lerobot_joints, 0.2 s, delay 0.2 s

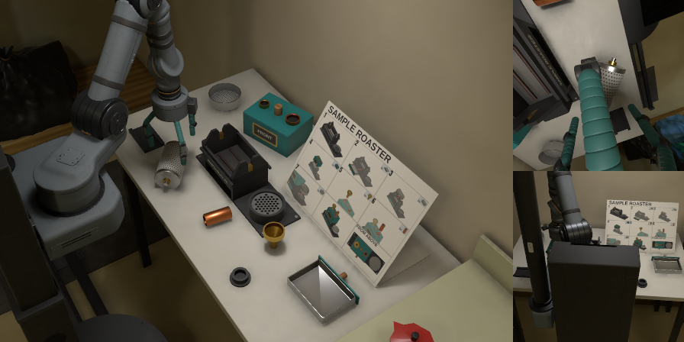R joints -35 9 34 139 -4 8 96, 414 199 109, 0 -1 -100, -94 -34 0, 128. Torso joints 775. Base. Camera -120 -1060 1368, 38 59 -71, 84 -54 0
{"j1.pos": -34.9, "j2.pos": 8.7, "j3.pos": 33.9, "j4.pos": 139.3, "j5.pos": -3.9, "j6.pos": 8.2, "j7.pos": 96.3, "grip.pos": 100, "t1.pos": 775.0, "forward.pos": 0.0, "left.pos": 0.0, "turn_left.pos": 0.0}

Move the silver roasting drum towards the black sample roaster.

{"j1.pos": -33.5, "j2.pos": 7.2, "j3.pos": 35.5, "j4.pos": 139.4, "j5.pos": 3.2, "j6.pos": 6.0, "j7.pos": 89.9, "grip.pos": 100, "t1.pos": 774.9, "forward.pos": 0.0, "left.pos": 0.0, "turn_left.pos": 0.0}
